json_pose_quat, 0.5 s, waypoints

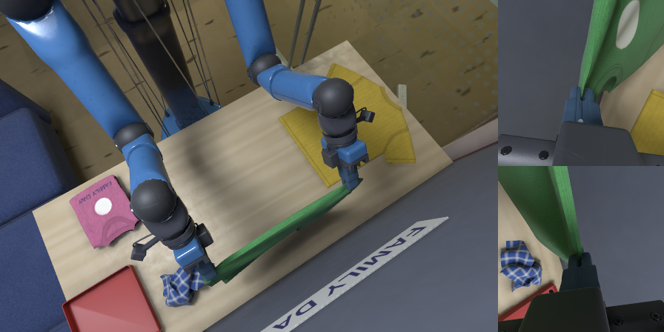R 701 -189 352, 67 0 -74, 74 0 67, 4. L 701 195 353, 67 0 -74, -74 0 -67, 4. Base. Camera 708 -89 993, -25 15 -96, 52 85 0
{"right": {"position": [0.701, -0.189, 0.352], "rotation": [0.254, 0.661, 0.660, 0.252], "gripper": 0.004}, "left": {"position": [0.701, 0.195, 0.353], "rotation": [0.252, -0.660, 0.661, -0.254], "gripper": 0.004}, "base": [0.000, 0.000, 0.000]}

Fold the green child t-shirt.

{"right": {"position": [0.684, -0.189, 0.355], "rotation": [0.258, 0.659, 0.660, 0.252], "gripper": 0.000}, "left": {"position": [0.683, 0.194, 0.356], "gripper": 0.000}}
